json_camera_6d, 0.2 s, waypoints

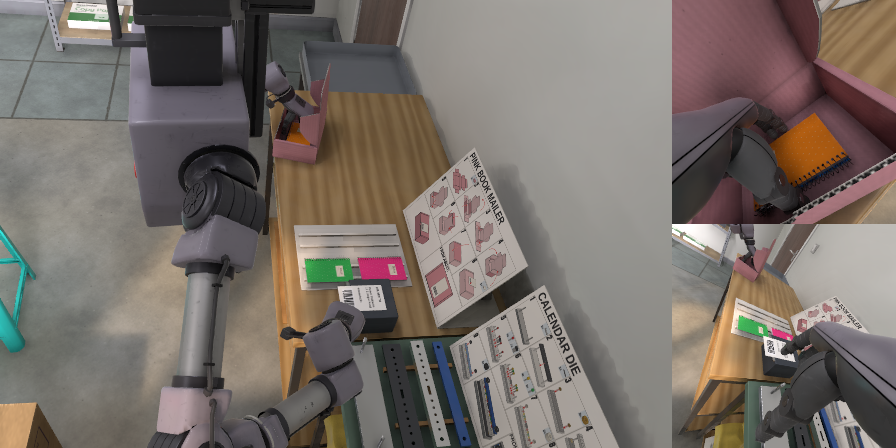R -8 234 1200, -9 56 82, 35 -75 55, 65, tips 15 -8 124, 25 100 126, 5 43 74, -11 40 66, -27 38 59. L -123 -301 1906, -14 67 73, -98 -20 0, 88, tips 14 5 124, 25 -98 126, 5 -98 126, -11 -40 66, -27 -37 59. Base. Camera 2039, 14 -66 -73
{"right": {"position": [-0.008, 0.234, 1.200], "rotation": [-0.932, -0.339, 0.131, 0.353, -0.754, 0.554], "gripper": 0.065, "thumb": [0.015, -0.008, 0.124], "index": [0.025, 0.100, 0.126], "middle": [0.005, 0.043, 0.074], "ring": [-0.011, 0.040, 0.066], "little": [-0.027, 0.038, 0.059]}, "left": {"position": [-0.123, -0.301, 1.906], "rotation": [-0.142, 0.719, -0.680, -0.980, -0.198, -0.004], "gripper": 0.088, "thumb": [0.014, 0.005, 0.124], "index": [0.025, -0.098, 0.126], "middle": [0.005, -0.098, 0.126], "ring": [-0.011, -0.040, 0.066], "little": [-0.027, -0.037, 0.059]}, "base": [0.000, 0.000, 0.000]}

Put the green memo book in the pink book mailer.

{"right": {"position": [-0.008, 0.234, 1.200], "rotation": [-0.932, -0.336, 0.133, 0.351, -0.752, 0.558], "gripper": 0.064, "thumb": [0.015, -0.008, 0.125], "index": [0.025, 0.100, 0.126], "middle": [0.005, 0.043, 0.075], "ring": [-0.011, 0.040, 0.066], "little": [-0.027, 0.038, 0.059]}, "left": {"position": [-0.123, -0.302, 1.905], "rotation": [-0.142, 0.719, -0.680, -0.980, -0.198, -0.004], "gripper": 0.088, "thumb": [0.015, 0.005, 0.124], "index": [0.025, -0.098, 0.126], "middle": [0.005, -0.099, 0.125], "ring": [-0.011, -0.040, 0.066], "little": [-0.027, -0.037, 0.060]}, "base": [0.000, 0.000, 0.001]}
